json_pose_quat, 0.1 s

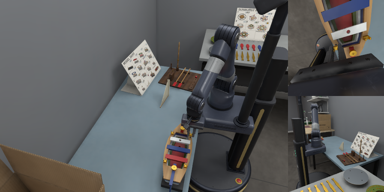R 217 341 899, 0 1 -100, 100 -4 0, 15. Base. Camera 234 1110 1788, 23 -74 -64, -97 -26 -4
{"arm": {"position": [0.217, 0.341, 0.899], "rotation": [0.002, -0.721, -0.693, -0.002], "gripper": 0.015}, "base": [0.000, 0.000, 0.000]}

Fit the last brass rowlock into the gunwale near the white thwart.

{"arm": {"position": [0.218, 0.340, 0.896], "gripper": 0.000}}
